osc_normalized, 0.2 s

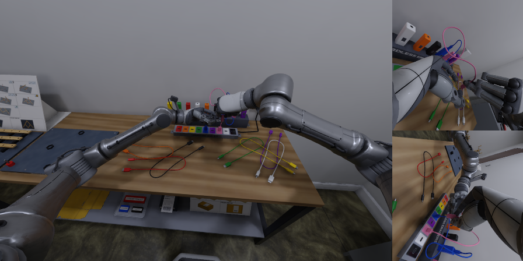R 629 -71 201, 61 5 -79, -3 100 5, 0, tips 17 39 134, 17 62 135, 7 48 68, -11 46 60. L 631 -48 176, -36 -93 -8, -91 33 27, 15, tips 16 -29 122, 18 -73 123, 7 -47 80, -11 -43 71. Base. Head 4 42. Camera 139 5 557, 74 6 -68, 7 -100 0

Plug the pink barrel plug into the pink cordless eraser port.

[0.004, -0.125, 0.084, 0.001, -0.016, -0.007, 1.00, 0.000, 0.000, 0.000, 0.000, 0.000, 0.000, 0.000, 0.000, 0.000, 0.000, 0.000, 0.000, 0.008, 0.295, 0.035, -0.002, 0.004, 0.001, 0.72, 0.000, 0.000, 0.000, 0.000, 0.000, 0.000, 0.000, 0.000, 0.000, 0.000, 0.000, 0.000, 0.000, 0.000, 0.000, 0.000, 0.000]
